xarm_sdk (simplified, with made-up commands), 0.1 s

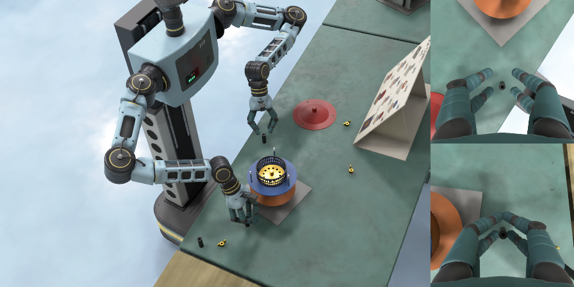R 501 -298 853, 41 0 -91, 0 -100 0, 0, tips 18 -5 131, 19 8 131, -19 16 131, -19 -13 131. L 352 35 893, 25 -32 -91, -79 -62 0, 30, tips 19 23 131, 19 -23 131, -19 -23 131, -19 23 131. Base. Camera 1097 -1034 2292, -46 49 -74, 81 57 -13
right.set_servo_cartesian([500.7, -297.8, 853.3, -180.0, -23.9, -0.2])
right.set_gripper_position(0)
right.move_thumb(18.5, -4.6, 131.0)
right.move_index(18.6, 8.1, 130.9)
right.move_middle(-18.6, 15.6, 130.9)
right.move_ring(-18.6, -12.5, 130.8)
left.set_servo_cartesian([351.6, 34.8, 893.4, -180.0, -23.9, -51.9])
left.set_gripper_position(227)
left.move_thumb(18.7, 23.0, 131.2)
left.move_index(18.6, -23.0, 131.0)
left.move_middle(-18.6, -23.0, 131.0)
left.move_ring(-18.6, 22.7, 131.0)
base.move(0.0, 0.0, 0.0)

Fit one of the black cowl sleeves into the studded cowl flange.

right.set_servo_cartesian([500.7, -297.9, 853.4, -180.0, -23.9, -0.2])
right.move_thumb(18.5, -2.6, 129.8)
right.move_index(18.6, 3.3, 129.4)
right.move_middle(-18.6, 10.9, 129.3)
right.move_ring(-18.6, -7.9, 129.1)
left.set_servo_cartesian([352.5, 34.2, 892.9, -179.9, -23.8, -51.9])
left.set_gripper_position(231)
left.move_thumb(18.9, 23.6, 131.4)
left.move_index(18.6, -23.4, 131.1)
left.move_middle(-18.6, -23.3, 131.0)
left.move_ring(-18.6, 22.7, 131.2)
